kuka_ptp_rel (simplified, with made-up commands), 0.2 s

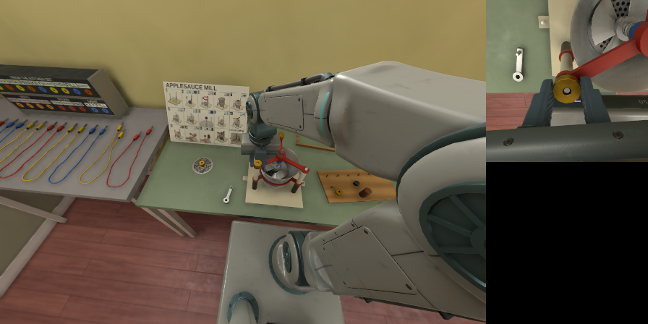R joints -7 -8 21 131 3 57 20, 322 147 198, 0 0 -100, 10 -99 0, 28. Torso joints 449. Base. Camera -4 159 651, 58 7 -81, 12 -99 0

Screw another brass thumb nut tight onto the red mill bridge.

PTP_REL {A1 2.17, A2 0.11, A3 1.80, A4 -0.18, A5 0.56, A6 0.31, A7 20.77}
GRIP(14.6)
